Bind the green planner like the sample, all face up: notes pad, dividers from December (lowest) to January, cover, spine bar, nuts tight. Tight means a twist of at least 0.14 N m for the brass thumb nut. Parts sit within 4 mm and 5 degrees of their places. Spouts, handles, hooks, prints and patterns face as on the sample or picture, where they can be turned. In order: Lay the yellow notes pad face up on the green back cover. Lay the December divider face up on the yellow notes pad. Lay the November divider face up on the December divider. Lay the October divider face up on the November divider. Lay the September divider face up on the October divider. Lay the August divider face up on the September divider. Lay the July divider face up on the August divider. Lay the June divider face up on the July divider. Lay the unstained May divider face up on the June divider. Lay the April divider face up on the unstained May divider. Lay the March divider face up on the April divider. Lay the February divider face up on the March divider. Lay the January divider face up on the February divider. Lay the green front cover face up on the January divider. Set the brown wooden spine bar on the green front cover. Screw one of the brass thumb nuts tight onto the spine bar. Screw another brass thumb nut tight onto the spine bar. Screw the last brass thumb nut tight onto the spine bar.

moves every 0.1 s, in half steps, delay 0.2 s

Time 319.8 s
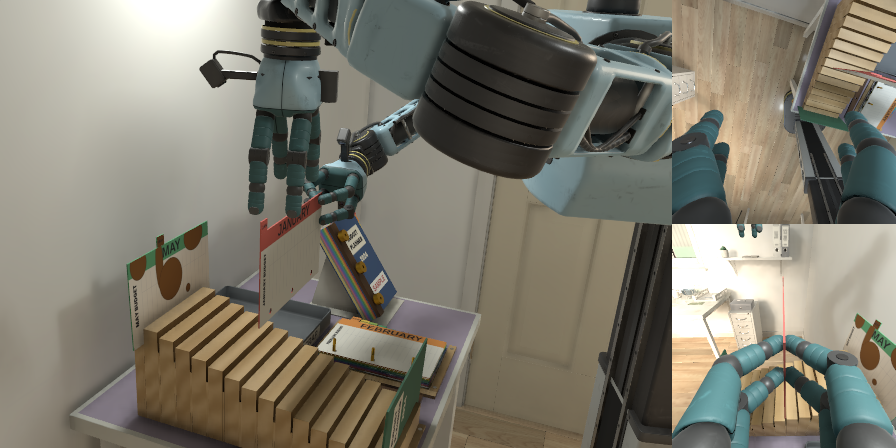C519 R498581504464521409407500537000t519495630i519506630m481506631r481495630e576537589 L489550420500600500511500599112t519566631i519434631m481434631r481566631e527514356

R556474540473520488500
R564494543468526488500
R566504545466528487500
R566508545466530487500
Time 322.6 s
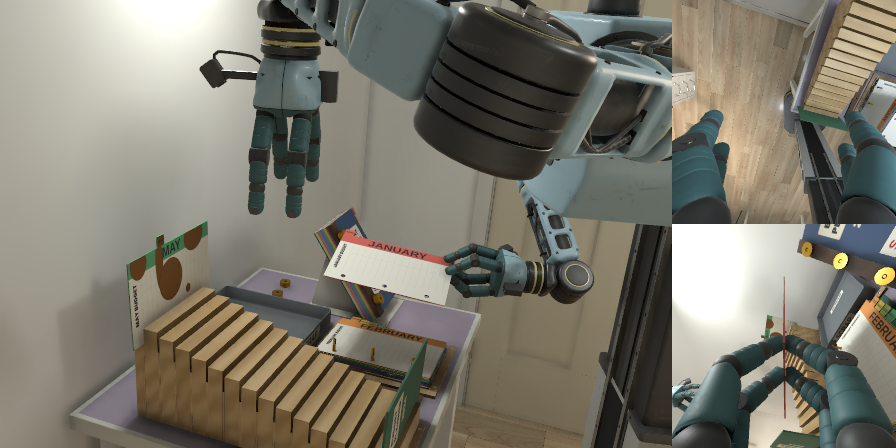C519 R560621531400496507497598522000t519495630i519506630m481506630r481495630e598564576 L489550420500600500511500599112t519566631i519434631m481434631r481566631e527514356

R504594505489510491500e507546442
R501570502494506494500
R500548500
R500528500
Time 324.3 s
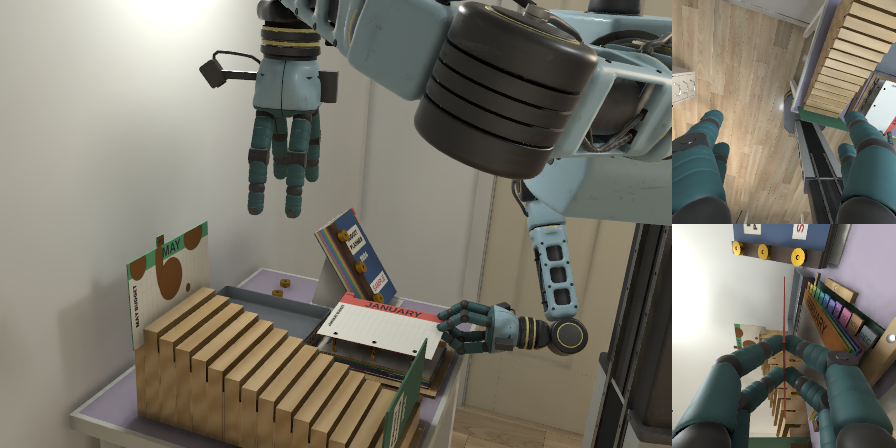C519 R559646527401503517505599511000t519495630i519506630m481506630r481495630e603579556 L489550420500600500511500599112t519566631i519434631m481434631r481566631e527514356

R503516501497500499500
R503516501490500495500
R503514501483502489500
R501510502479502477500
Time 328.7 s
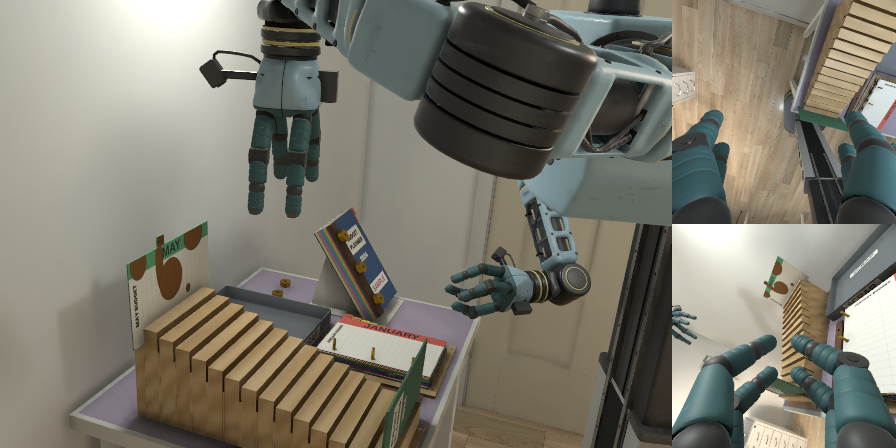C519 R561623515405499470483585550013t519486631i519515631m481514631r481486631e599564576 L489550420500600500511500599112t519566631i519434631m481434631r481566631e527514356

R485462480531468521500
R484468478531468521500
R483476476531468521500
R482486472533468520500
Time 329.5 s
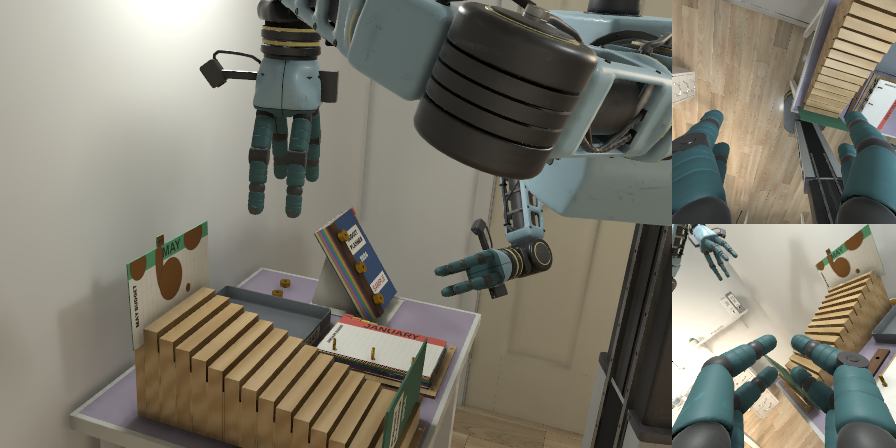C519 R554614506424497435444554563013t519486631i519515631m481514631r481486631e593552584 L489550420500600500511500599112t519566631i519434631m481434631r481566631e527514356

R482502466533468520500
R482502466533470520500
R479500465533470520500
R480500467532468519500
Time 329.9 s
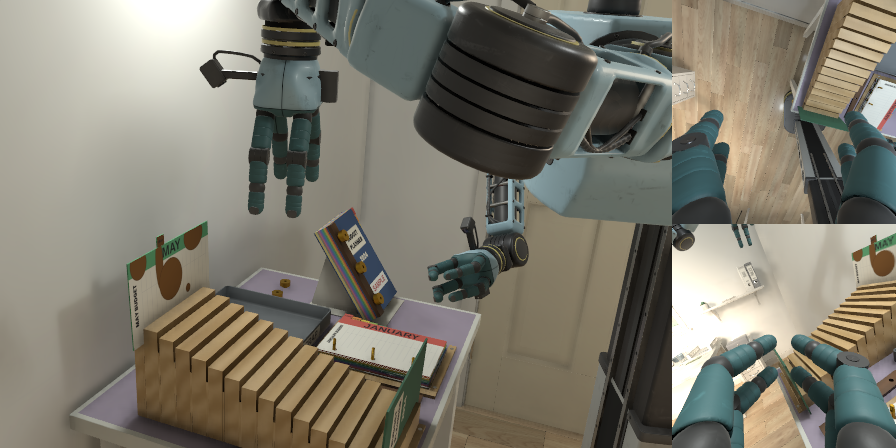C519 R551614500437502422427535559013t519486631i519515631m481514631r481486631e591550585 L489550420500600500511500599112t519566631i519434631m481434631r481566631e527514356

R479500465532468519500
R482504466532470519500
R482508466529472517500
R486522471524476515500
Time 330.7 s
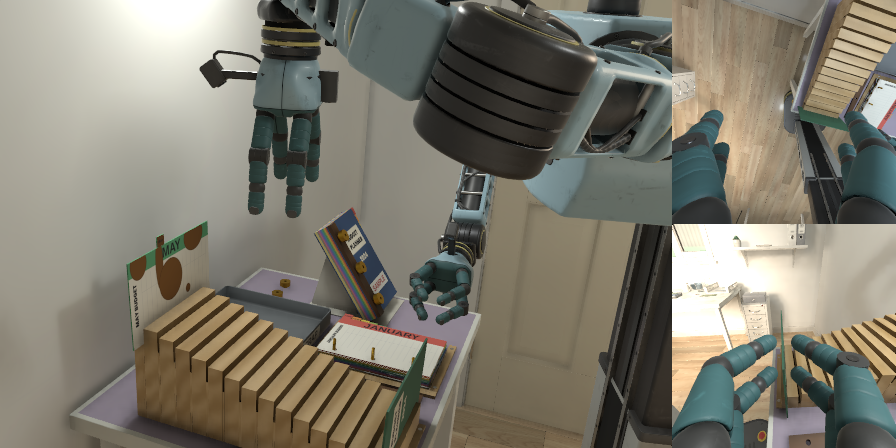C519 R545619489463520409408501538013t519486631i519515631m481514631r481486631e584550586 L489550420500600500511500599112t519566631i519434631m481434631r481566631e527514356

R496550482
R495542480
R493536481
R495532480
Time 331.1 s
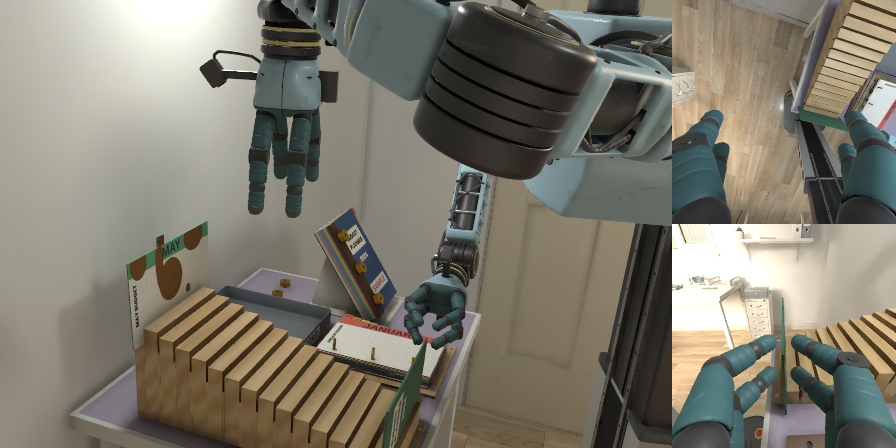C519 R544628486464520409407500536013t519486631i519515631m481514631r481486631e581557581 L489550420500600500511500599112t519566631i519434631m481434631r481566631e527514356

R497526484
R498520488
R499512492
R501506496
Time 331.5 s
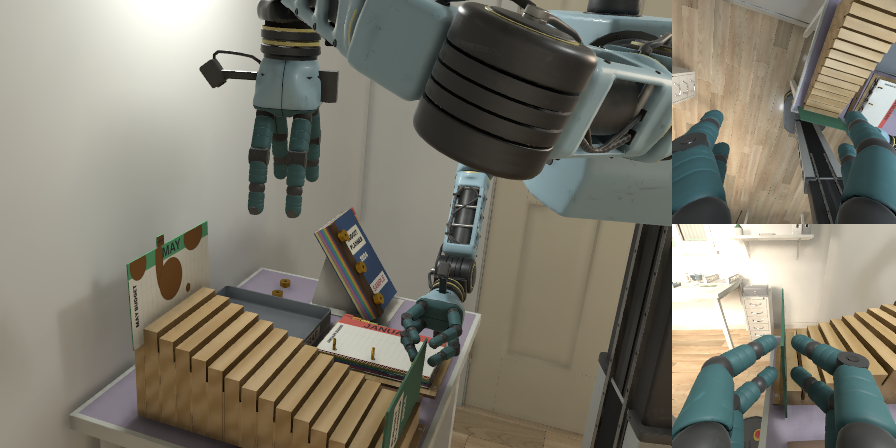C519 R543634483464520409407500537013t519486631i519515631m481514631r481486631e579562577 L489550420500600500511500599112t519566631i519434631m481434631r481566631e527514356

hold
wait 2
Rt500505500i500496500m500495500r500505500
hold
Rt500505500i500496500m500495500r500505500
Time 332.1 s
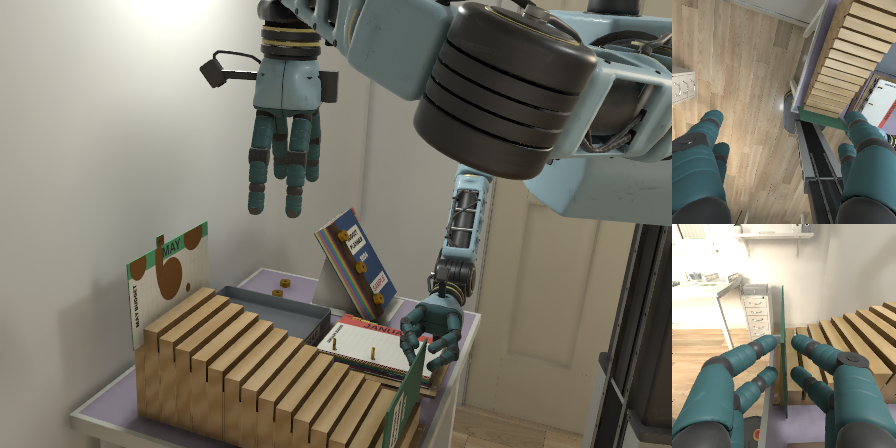C519 R542635482464521409407500537013t519486631i519515631m481514631r481486631e579564576 L489550420500600500511500599112t519566631i519434631m481434631r481566631e527514356

Rt500505500i500495500m500495500r500505500
Rt500505500m500495500r500505500
Rt500505500i500495500m500499500r500505500
R502500499t500504498i500494498m500493497r500506497
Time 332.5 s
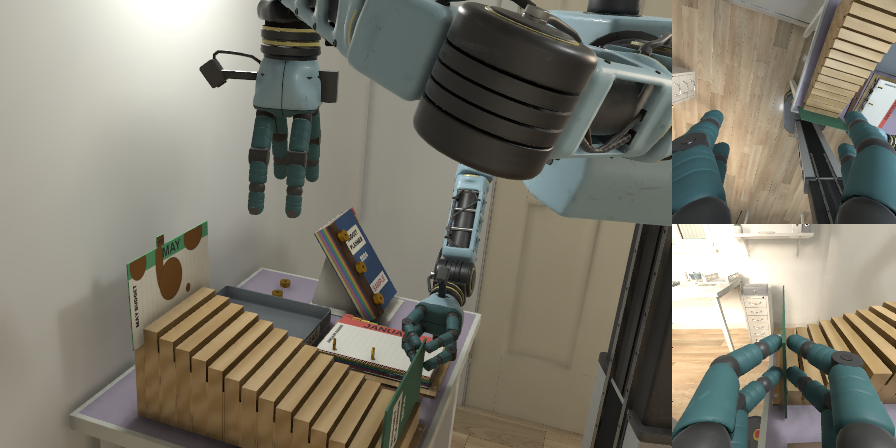C519 R542635482464521409407500537002t519492631i519510631m481509631r481492631e579564576 L489550420500600500511500599112t519566631i519434631m481434631r481566631e527514356

Rt500512493i500481490m500479489r500519489
Rt500520488i500470480m500468479r500529480
Rt500522486i500467476m500466475r500532477
R502494499i500468477m500466476
R502486499t500521487
R503466501
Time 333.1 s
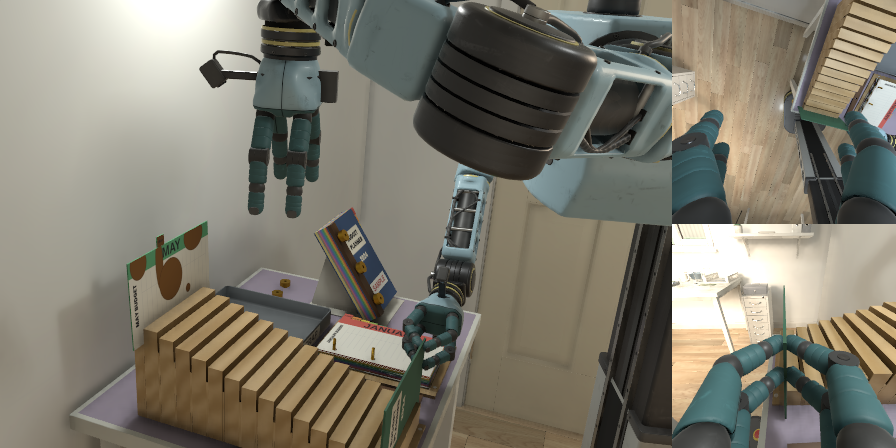C519 R542635482464521409407500537000t519495630i519507630m481507631r481495630e579564576 L489550420500600500511500599112t519566631i519434631m481434631r481566631e527514356

R503442501
R503416503
R505394507
R506378513
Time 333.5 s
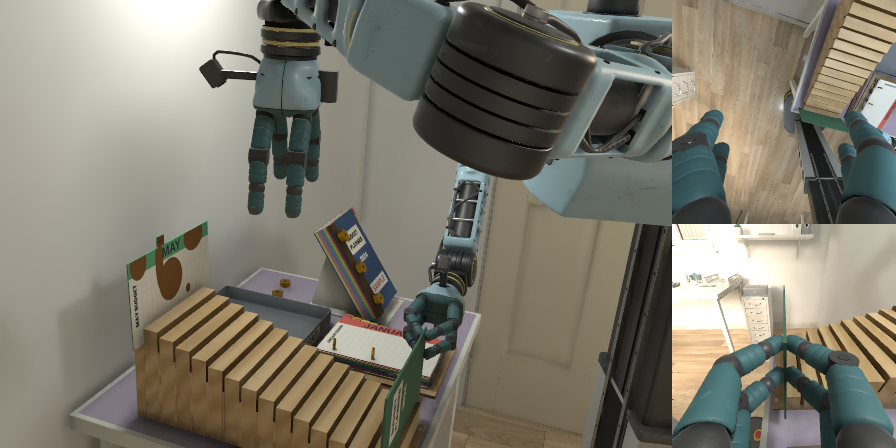C519 R542629482464521409407500537000t519495630i519507630m481507631r481495630e580561579 L489550420500600500511500599112t519566631i519434631m481434631r481566631e527514356

R507368514
R510366518
R511370519496502501500
R513386525491506499500
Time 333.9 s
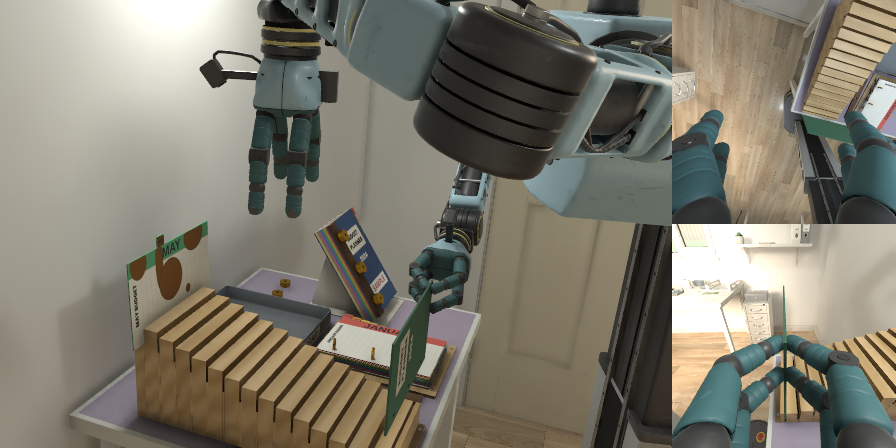C519 R543608484464522409407500537000t519495630i519507630m481507631r481495630e584548586 L489550420500600500511500599112t519566631i519434631m481434631r481566631e527514356

R517412532486510496500
R523442541478516493500
R525472548471522491500
R528494556466526488500
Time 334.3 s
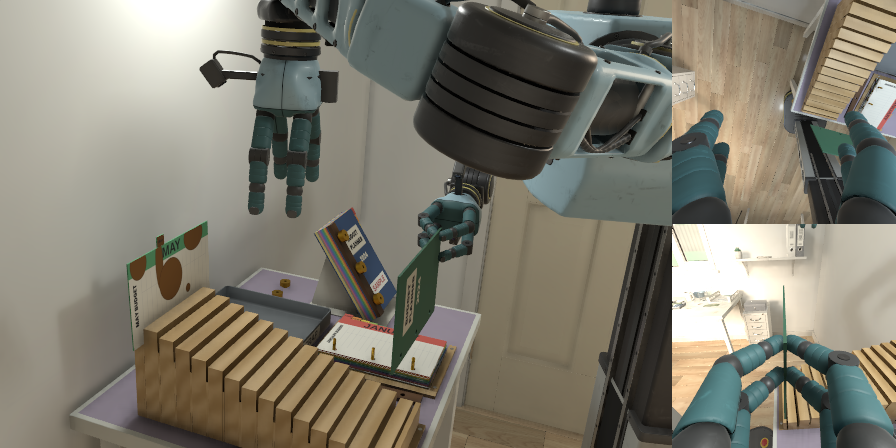C519 R545590489461519410409503540000t519495630i519507630m481507631r481495630e591531591 L489550420500600500511500599112t519566631i519434631m481434631r481566631e527514356

R529506560464528487500
R532508561463530485500
R531510559465530485500
R530510557466530487500
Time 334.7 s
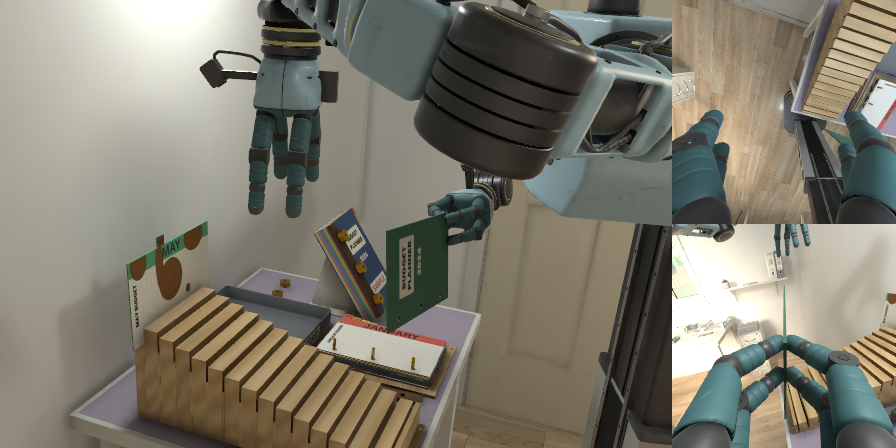C519 R549588499449505414416519552000t519495630i519507630m481507631r481495630e594526591 L489550420500600500511500599112t519566631i519434631m481434631r481566631e527514356

R527512552466530487500
R525514548464530487500
R521516543463530485500
R518516540463530485500
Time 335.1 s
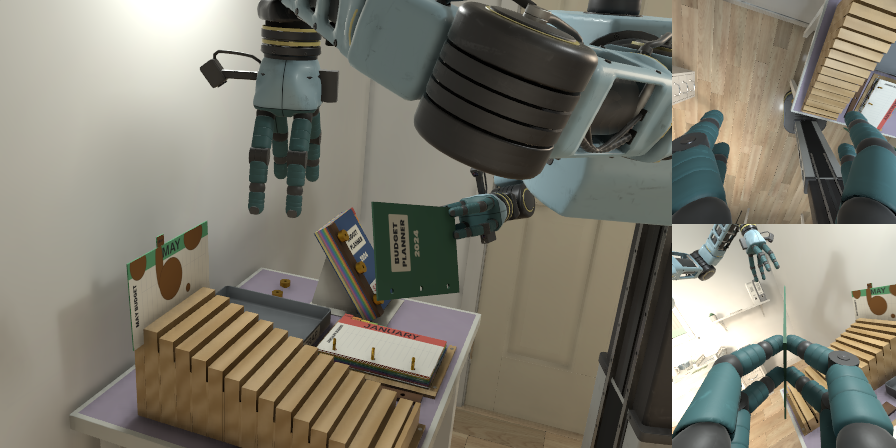C519 R554589509434494425429537560000t519495630i519507630m481507631r481495630e595527591 L489550420500600500511500599112t519566631i519434631m481434631r481566631e527514356

R518518538465530485500
R517518536466530487500
R516518535466530487500
R516518535466530487500e494544489
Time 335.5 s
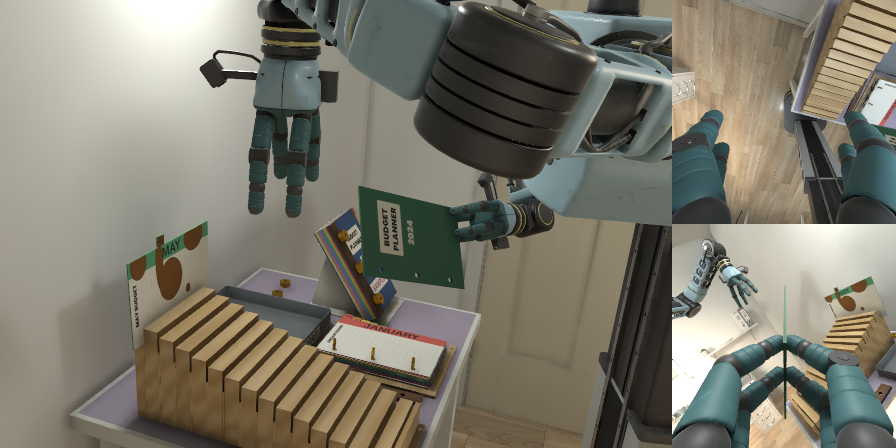C519 R556592517421487440444556561000t519495630i519507630m481507631r481495630e595534590 L489550420500600500511500599112t519566631i519434631m481434631r481566631e527514356

R514518535465530485500
R514522533465530485500
R512528528463530485500
R512536521463530485500
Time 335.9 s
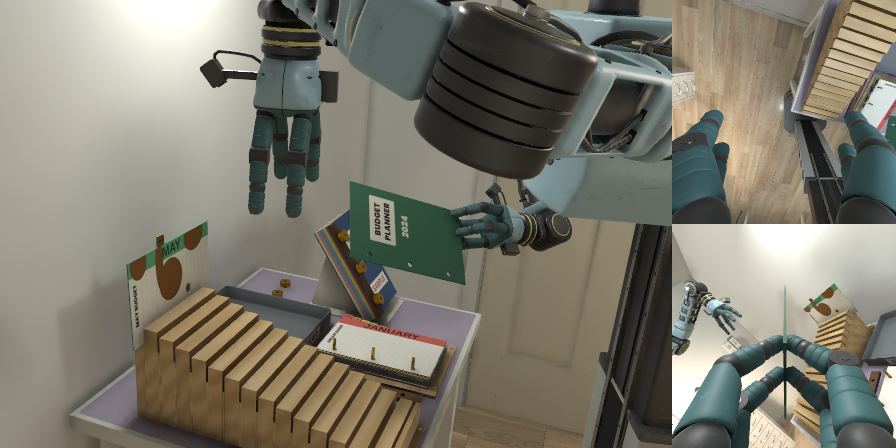C519 R558595523411483458460572557000t519495630i519507630m481507631r481495630e594541589 L489550420500600500511500599112t519566631i519434631m481434631r481566631e527514356

R509546514465530485500
R508552510466530487500
R505558507466530487500
R505562507465530485500
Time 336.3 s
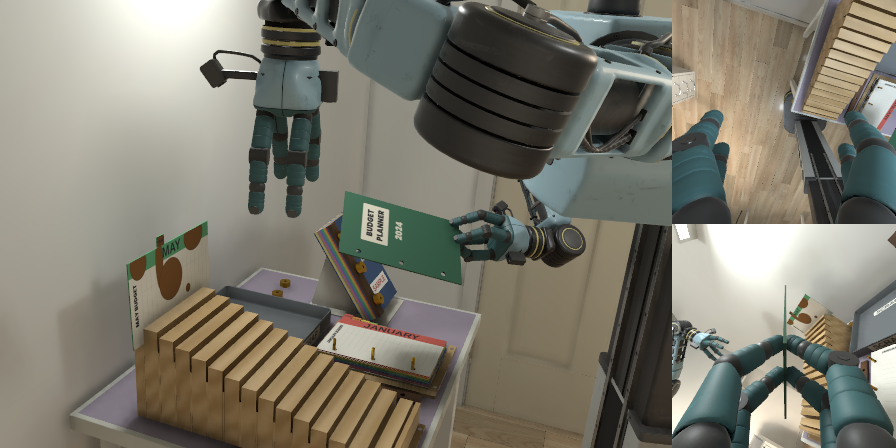C519 R560601528404485477476586545000t519495630i519507630m481507631r481495630e594549585 L489550420500600500511500599112t519566631i519434631m481434631r481566631e527514356

R504566505465530485500e518554462
R505578507467530484500e532550457
R505592507469528485500e546550450
R507604508472526486500t500520488i500468476e550550442
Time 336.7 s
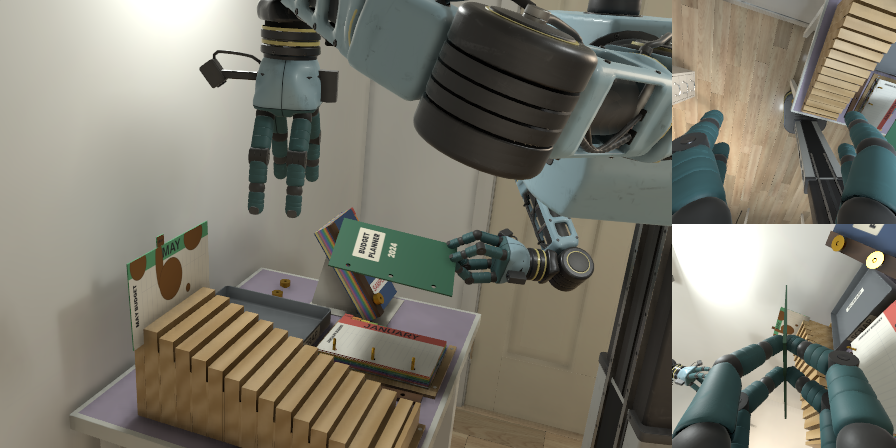C519 R560612530400491497490595529000t519495630i519507630m481507631r481495630e595560579 L489550420500600500511500599112t519566631i519434631m481434631r481566631e527514356

R507612508475522488500
R507606508482516489500
R504592505487512492500
R503570503
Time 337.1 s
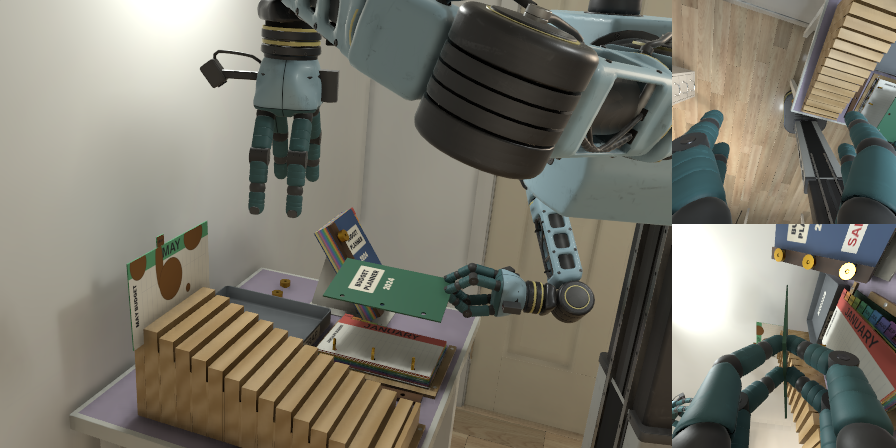C519 R561631531401498513500599514000t519495630i519507630m481507631r481495630e603569569 L489550420500600500511500599112t519566631i519434631m481434631r481566631e527514356

R500548500
R500528500
hold
hold
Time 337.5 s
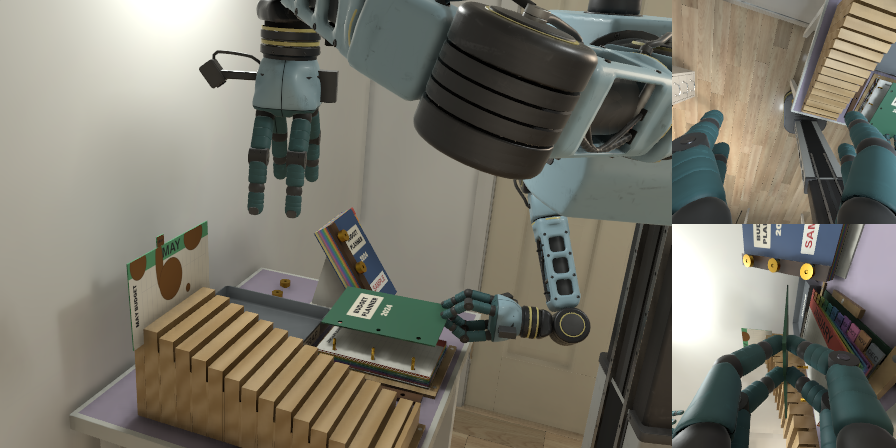C519 R561643532401501517503600510000t519495630i519507630m481507631r481495630e604576561 L489550420500600500511500599112t519566631i519434631m481434631r481566631e527514356

hold
hold
R501500496
R499502490
R495504480
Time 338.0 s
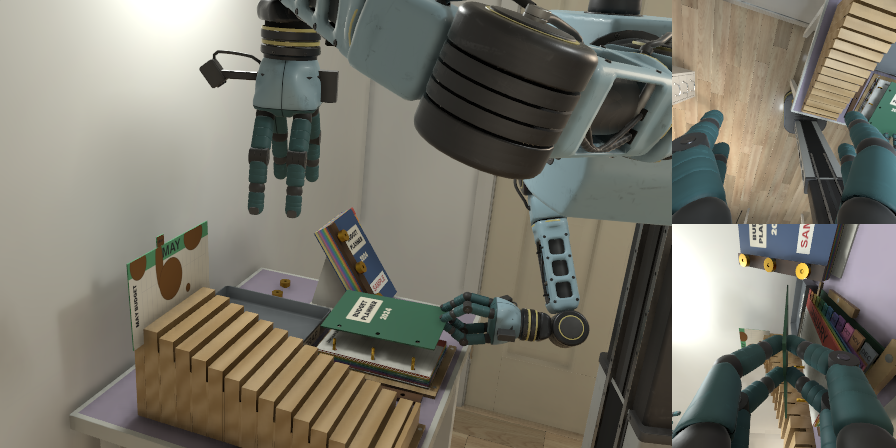C519 R561644532401502517504599510000t519495630i519507630m481507631r481495630e604577560 L489550420500600500511500599112t519566631i519434631m481434631r481566631e527514356

R491504475500498500500
R492508477
R494510483
R497512492
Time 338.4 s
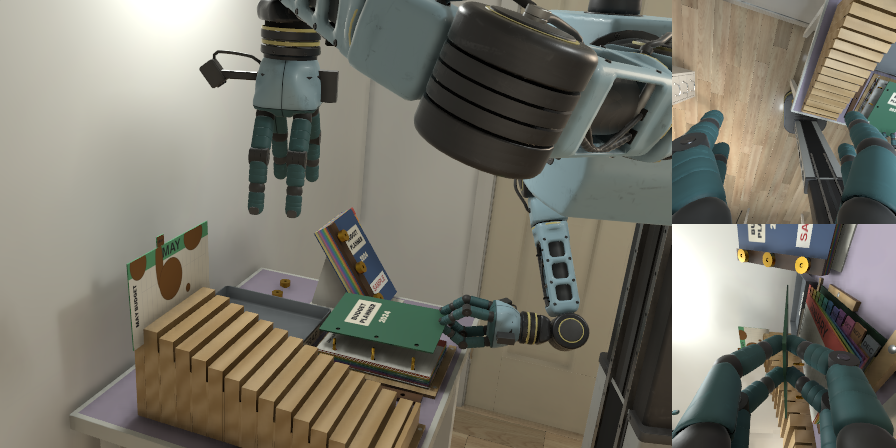C519 R560644529401502517504599510000t519495630i519507630m481507631r481495630e604578558 L489550420500600500511500599112t519566631i519434631m481434631r481566631e527514356

R501514497
R502514499
R502514499
R503514501498500501500
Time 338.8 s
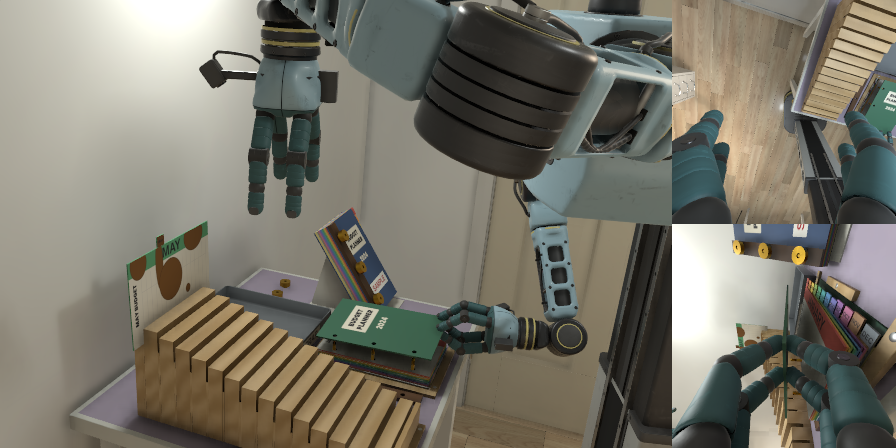C519 R559646527401502516504599510000t519495630i519507630m481507631r481495630e604579556 L489550420500600500511500599112t519566631i519434631m481434631r481566631e527514356

R503514501496500499500
R503514501487500494500
R503512501482502485500
R503508501481502475500
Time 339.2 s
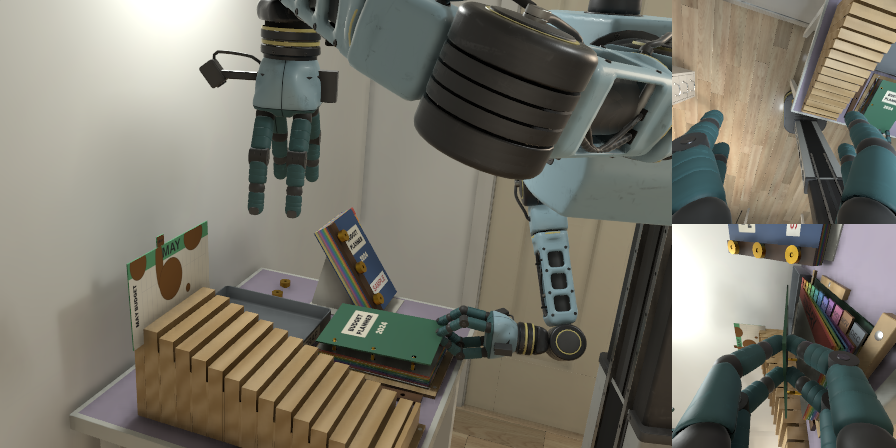C519 R559649527401502516504600509000t519495630i519507630m481507631r481495630e604580553 L489550420500600500511500599112t519566631i519434631m481434631r481566631e527514356

R500502500484502467500
R500500500489500470500
R502498499491500475500e492476539
hold
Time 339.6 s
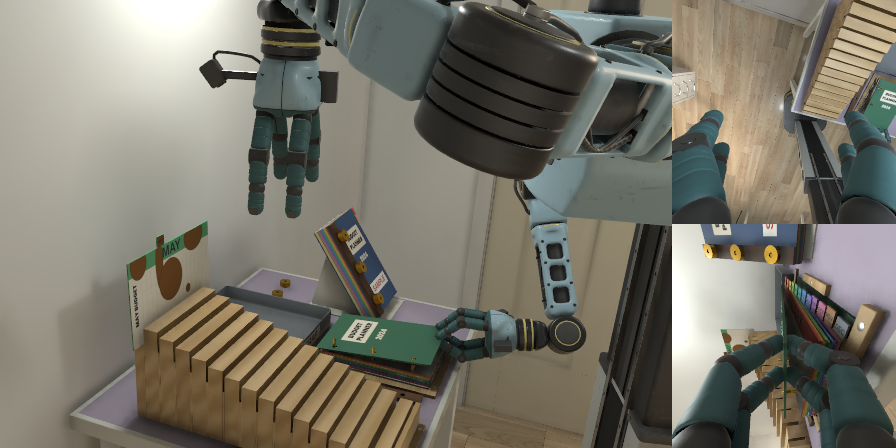C519 R559651528403516516516599498000t519495630i519507630m481507631r481495630e604577558 L489550420500600500511500599112t519566631i519434631m481434631r481566631e527514356

hold
hold
hold
R502500499t500510495i500482490m500481490r500517491
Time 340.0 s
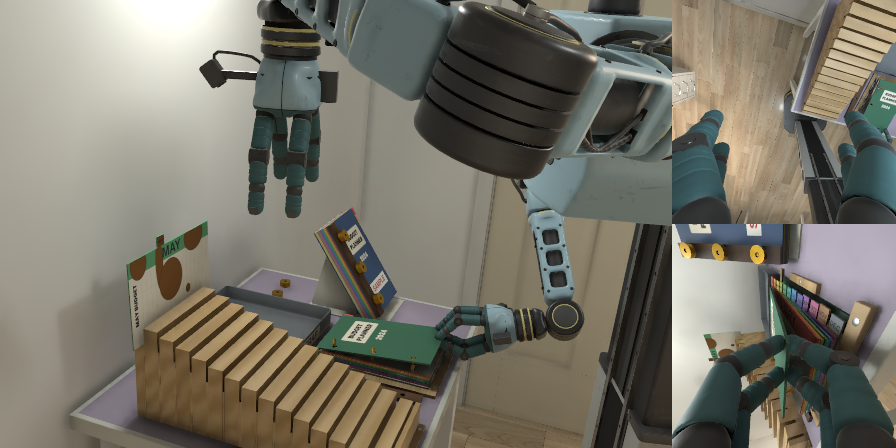C519 R559651528405527515527596495000t519495630i519508630m481507631r481495630e603575563 L489550420500600500511500599112t519566631i519434631m481434631r481566631e527514356

Rt500499500i500499500m500500499r500500499
Rt500498500i500502500m500502500r500498500
Rt500496500i500504500m500504500r500496500
Rt500494500i500505499m500505499r500493500
Rt500493500i500506499r500492500
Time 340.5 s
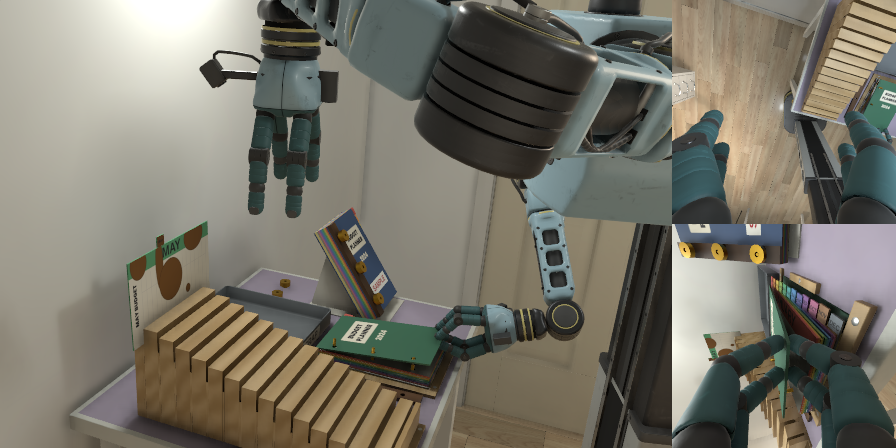C519 R559651527405527515527596495001t519493630i519510631m481510631r481493630e603575563 L489550420500600500511500599112t519566631i519434631m481434631r481566631e527514356

Rt500495501i500504500m500503500r500495501
Rm500501500
hold
hold
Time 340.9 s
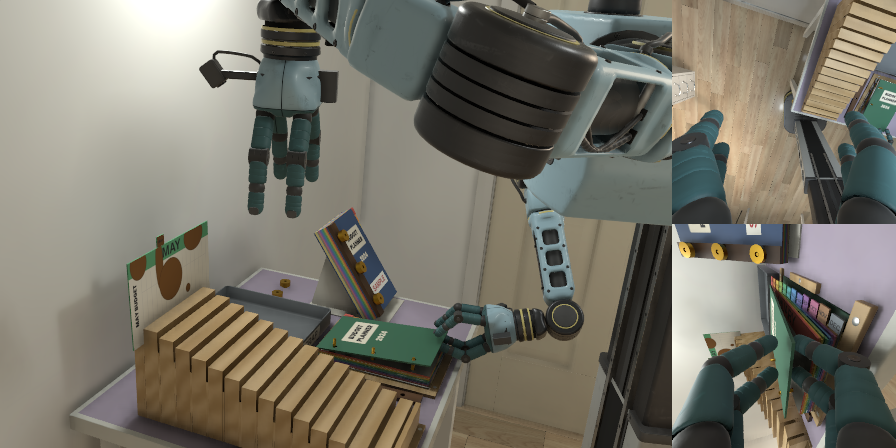C519 R559651527405527515527596495013t519486631i519515630m481515631r481486631e603575563 L489550420500600500511500599112t519566631i519434631m481434631r481566631e527514356

R504500499i500502501
R508500497
R515498495
R525498491i500502501
R532494489502498499500
R537492485i500498500
R535482484506492500500
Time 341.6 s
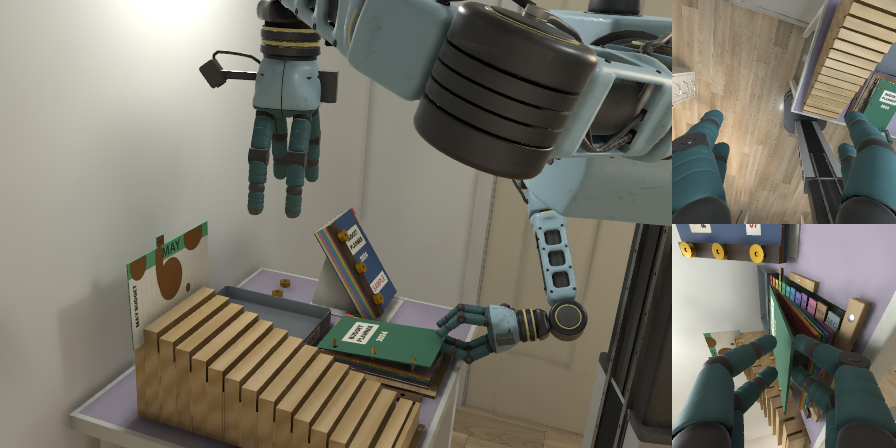C519 R561651527405527515527596495015t519486631i519516631m481515631r481486631e604575563 L489550420500600500511500599112t519566631i519434631m481434631r481566631e527514356

R528468484510486499500
R517454488516478499500
R505444490521472499500
R497442491525466500500
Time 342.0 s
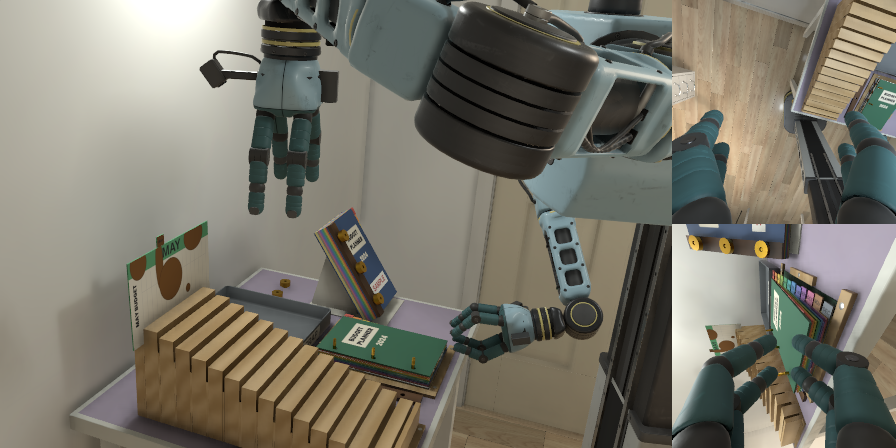C519 R566648524405528512528596499013t519486631i519515631m481515631r481486631e606574563 L489550420500600500511500599112t519566631i519434631m481434631r481566631e527514356

R489448491526462502500
R485460494528462501500
R483470495528462501500
R482476496528462501500
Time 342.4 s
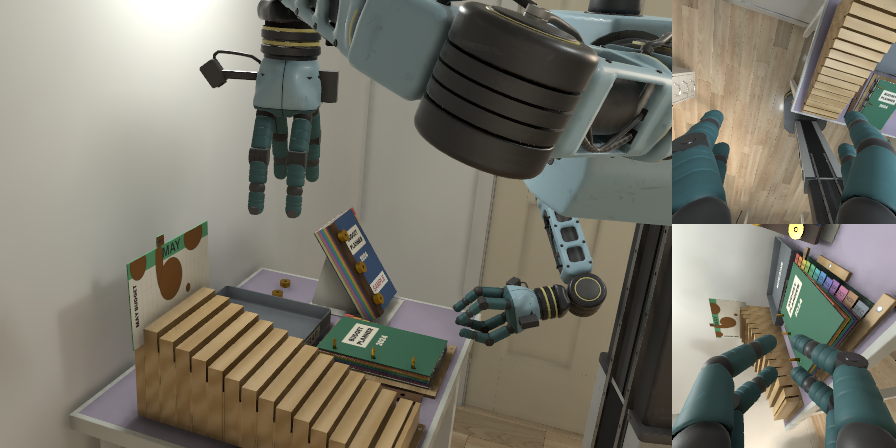C519 R566639522404528498528595517013t519486631i519515631m481515631r481486631e605567571 L489550420500600500511500599112t519566631i519434631m481434631r481566631e527514356

R482478496526462502500
R480480498525462500500
R480480498527462499500
R480478496527462499500
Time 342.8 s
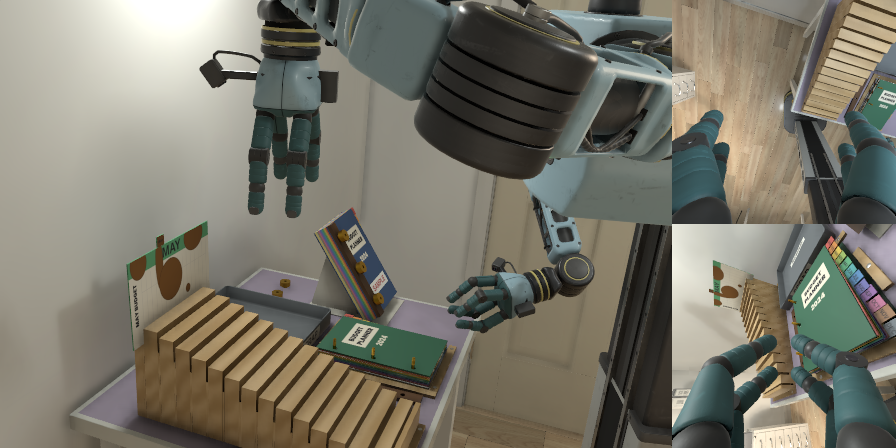C519 R563634521406530482521590538013t519486631i519515631m481515631r481486631e601560578 L489550420500600500511500599112t519566631i519434631m481434631r481566631e527514356

R482478496527462499500
R482478496525462500500
R482480496527462499500
R480480496527462499500
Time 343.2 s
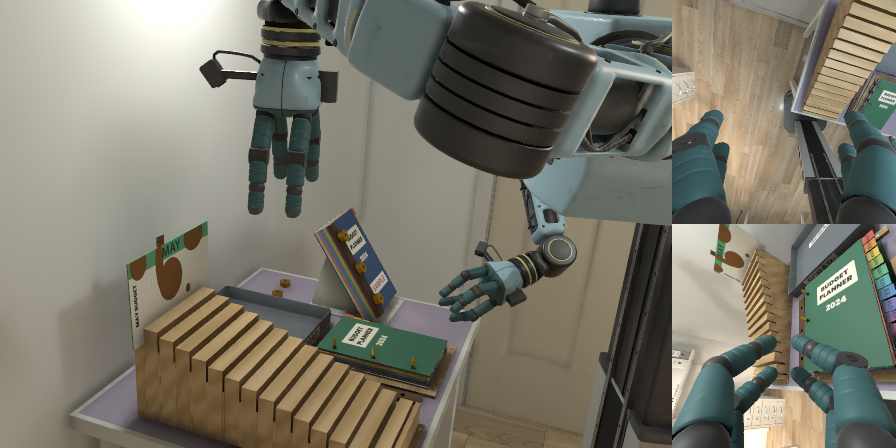C519 R559631520413535467512582556013t519486631i519515631m481515631r481486631e598551584 L489550420500600500511500599112t519566631i519434631m481434631r481566631e527514356

R480478496527462499500
R480478496525462500500
R479478495525462500500
R482480496525464500500
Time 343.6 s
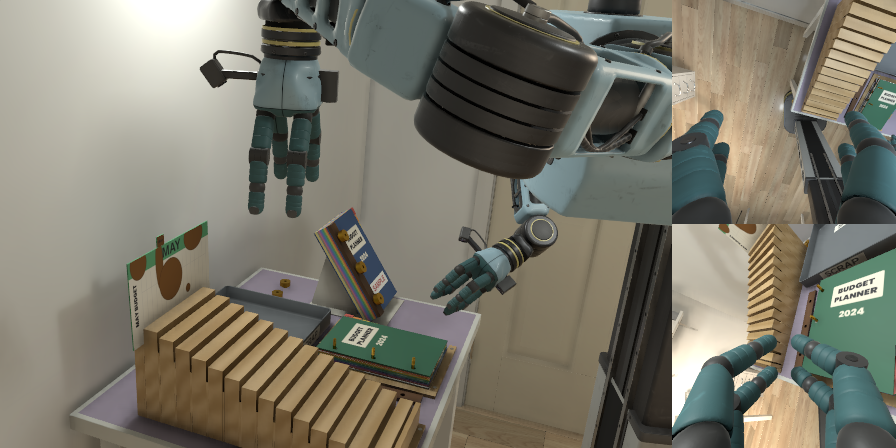C519 R556628519422543454498572570013t519486631i519515631m481515631r481486631e596542588 L489550420500600500511500599112t519566631i519434631m481434631r481566631e527514356

R483480495523468500500
R486484496519474500500
R490488497515482499500
R495492498508488499500
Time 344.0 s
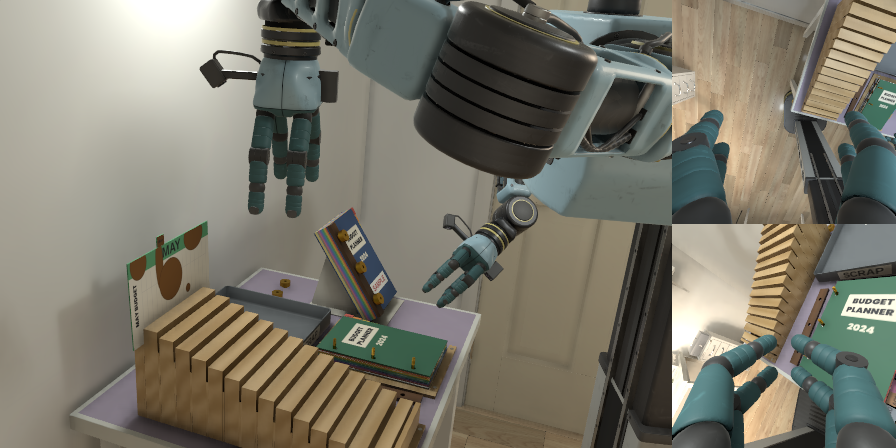C519 R552624518433550445482560578013t519486631i519515631m481515631r481486631e594533590 L489550420500600500511500599112t519566631i519434631m481434631r481566631e527514356

hold
hold
hold
hold
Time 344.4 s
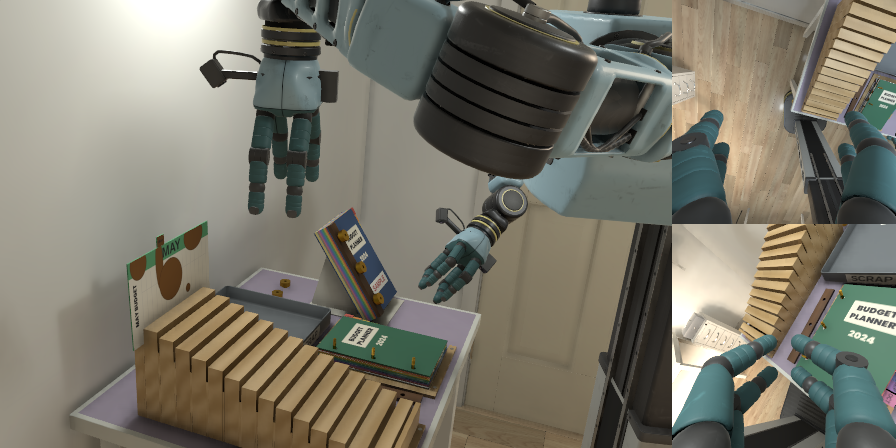C519 R551623518438555443475555580013t519486631i519515631m481515631r481486631e594530591 L489550420500600500511500599112t519566631i519434631m481434631r481566631e527514356

R501502491501496502500
R504508475506484504500
R506518451511464509500
R510528426519442512500
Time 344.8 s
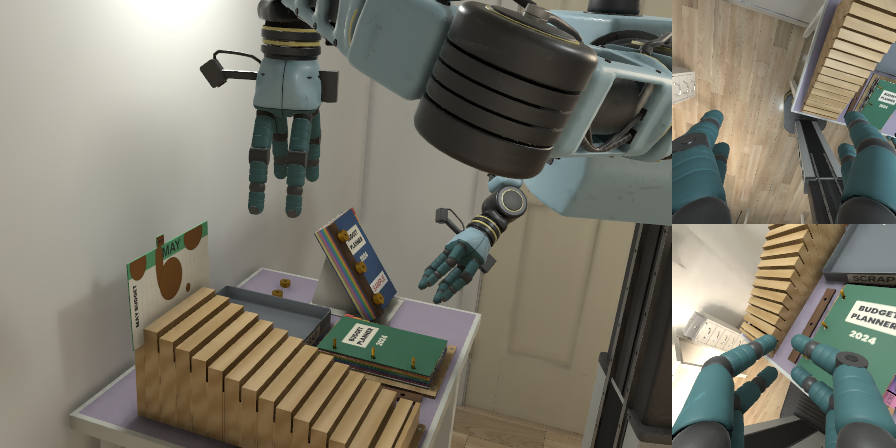C519 R551623517439554442474555579013t519486631i519515631m481515631r481486631e594530591 L489550420500600500511500599112t519566631i519434631m481434631r481566631e527514356

R515538408528420520500e475558490
R518544400535400528500
R518550400543382538500
R514556413548370547500e443582469
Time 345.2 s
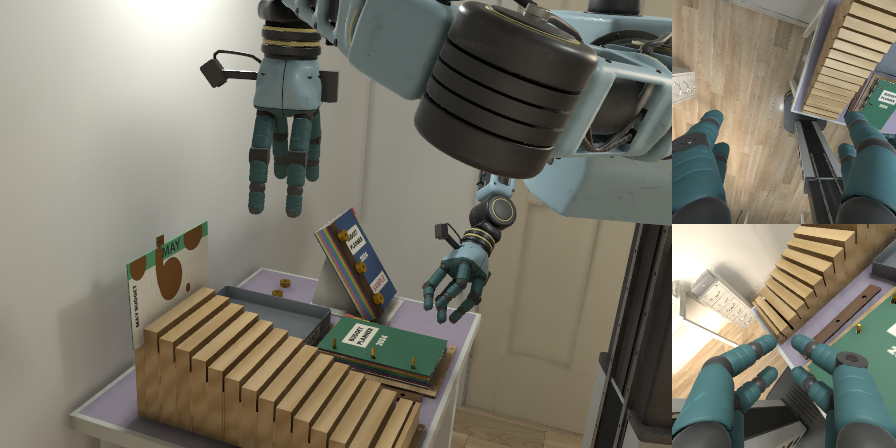C519 R553628504457557430443542570013t519486631i519515631m481515631r481486631e592537590 L489550420500600500511500599112t519566631i519434631m481434631r481566631e527514356

R502558432554362553500e431582460
R483554457558358558500e420576454
R460546482563358559500e413570445
R436534503565364558500e410560442
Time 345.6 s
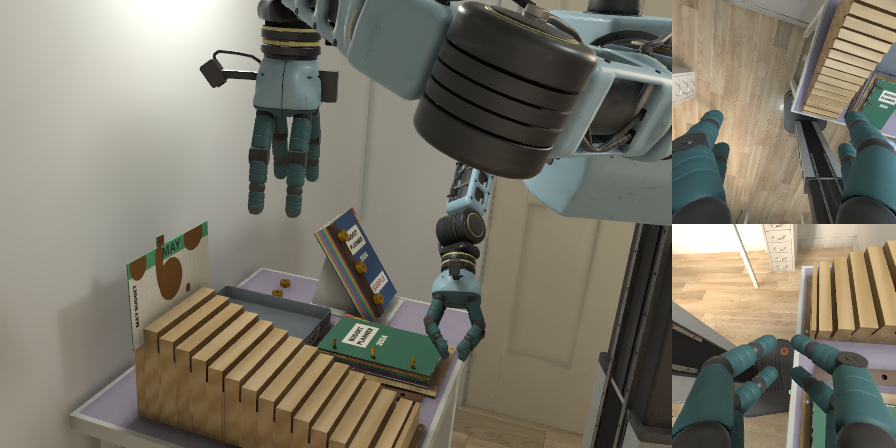C519 R556638490494571430401506514013t519486631i519515631m481515631r481486631e583551585 L489550420500600500511500599112t519566631i519434631m481434631r481566631e527514356

R417518518565376552500e411548438
R407500526564392545500e415536438
R408484528559408537500e423524442
R418474526552428528500e436516450
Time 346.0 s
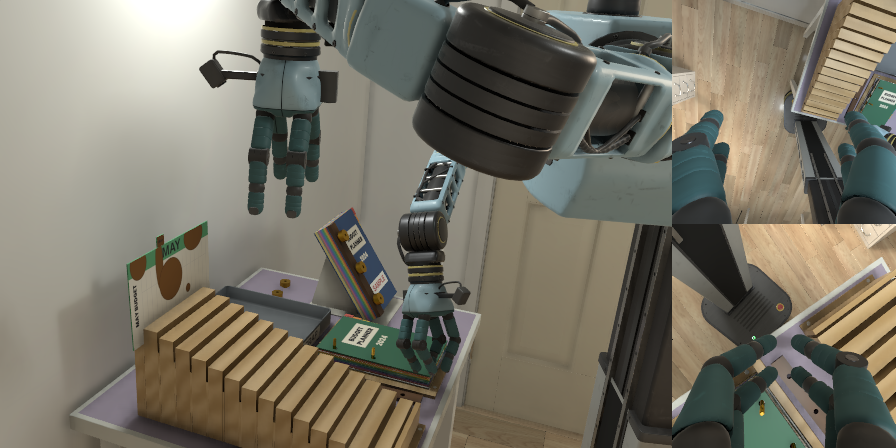C519 R545645491510593464424484437013t519486631i519515631m481515631r481486631e569561576 L489550420500600500511500599112t519566631i519434631m481434631r481566631e527514356

R433472521541446522500e450510460
R457478515528466514500e467506471
R477488508515482507500
hold
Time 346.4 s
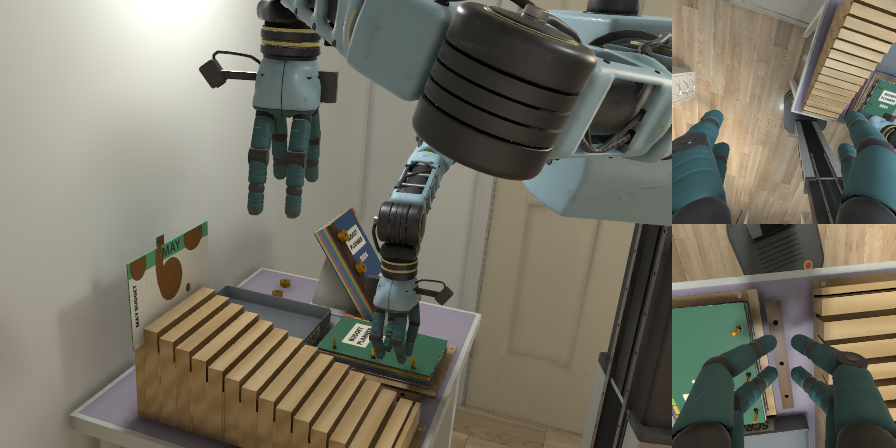C519 R531641496502600495459497409013t519486631i519515631m481515631r481486631e558565567 L489550420500600500511500599112t519566631i519434631m481434631r481566631e527514356

hold
hold
R501508502t500503500i500496500m500497500r500504500
R499518503t500505500i500495500m500495500r500506500
R497534503t500505500i500495500r500506500
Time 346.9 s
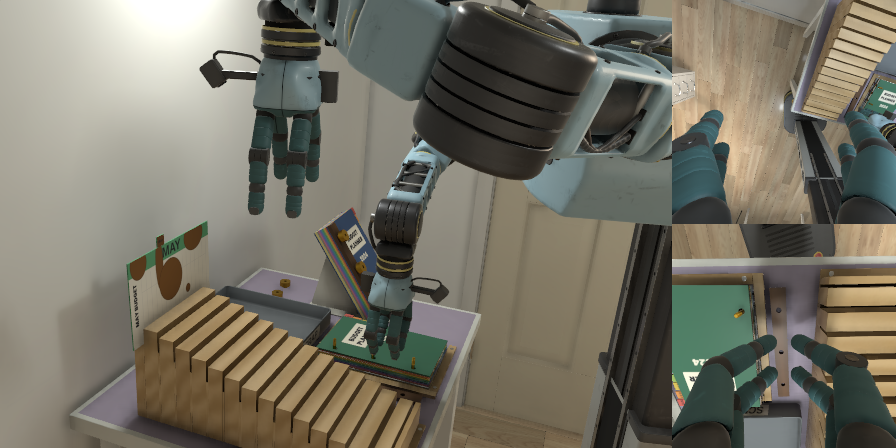C519 R529640496500600500463500407013t519486631i519515631m481515631r481486631e556565565 L489550420500600500511500599112t519566631i519434631m481434631r481566631e527514356

R495548504t500505500i500495500m500495500r500506500
R495556504t500505500i500495500m500495500r500506500
R495556504t500505500i500495500m500495500
R499552503m500495500
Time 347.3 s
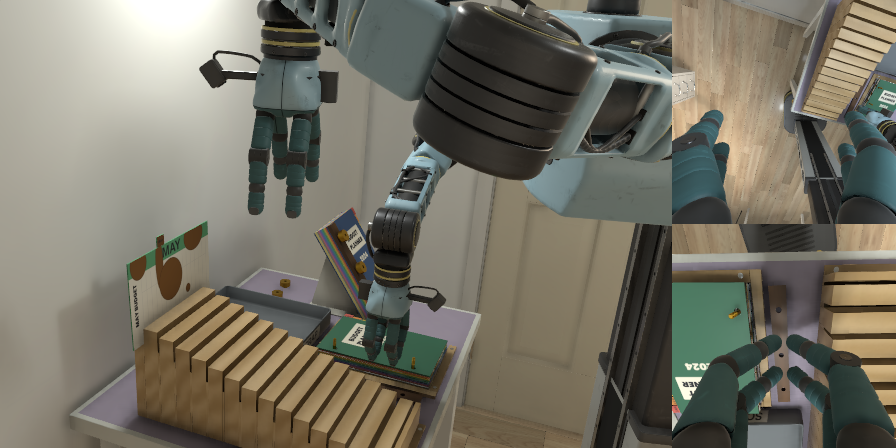C519 R528645497500600500463500407002t519491631i519509631m481510631r481492632e556566564 L489550420500600500511500599112t519566631i519434631m481434631r481566631e527514356

R501546502t500506497i500490495m500491496r500511495
R503540501t500504498i500493497m500494498r500507497
R502534499
R502524499t500504498i500493497
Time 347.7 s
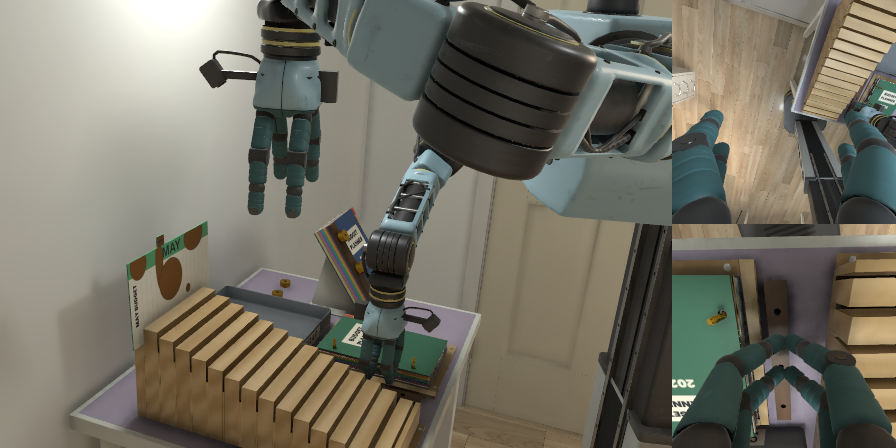C519 R528655497501600500463500407000t519494631i519507632m481507632r481494632e556569561 L489550420500600500511500599112t519566631i519434631m481434631r481566631e527514356

R502514499m500495497r500506497
R503506501i500494497
hold
Rt500503499
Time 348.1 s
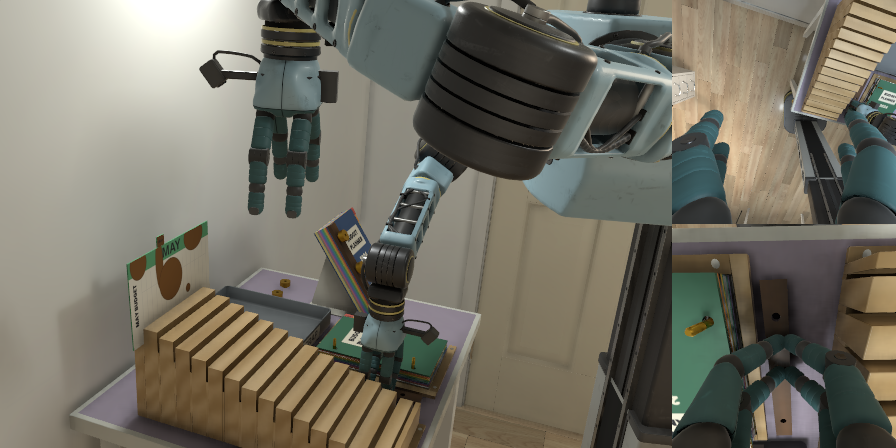C519 R528660497500600500463500407000t519494631i519507632m481507632r481495632e557571559 L489550420500600500511500599112t519566631i519434631m481434631r481566631e527514356

Rr500505498
Rm500495498
Rt500511494i500482490m500483491r500517490
R506502498t500519489i500471481m500471482r500528481
R511500496t500523485i500466475m500466476r500533475
R521500493t500519489i500471481m500472482r500529481
R530500489t500516491i500474484m500475485r500525484
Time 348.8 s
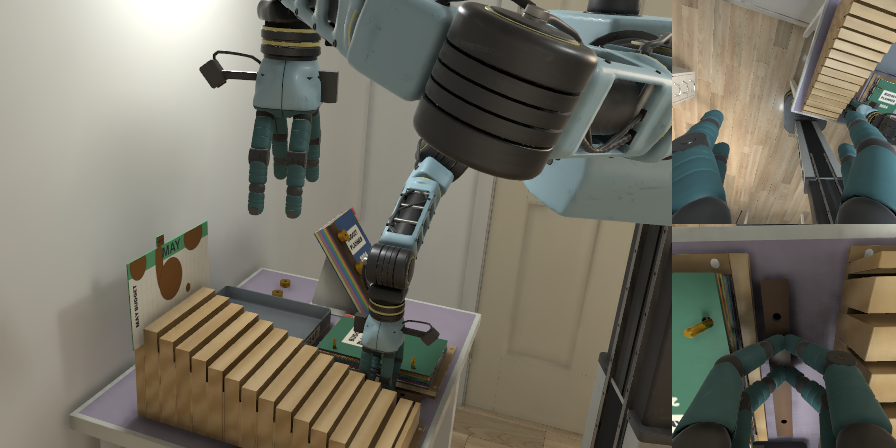C519 R528660497500600500463500407000t519495630i519506631m481506630r481496630e557571559 L489550420500600500511500599112t519566631i519434631m481434631r481566631e527514356

R538502487t500517491i500473483m500474484r500526483
R540502486t500518490i500472482m500473483r500527482
R542502486i500471481m500472482r500528481
R542502486500500500500t500516491i500474484m500475485r500525484
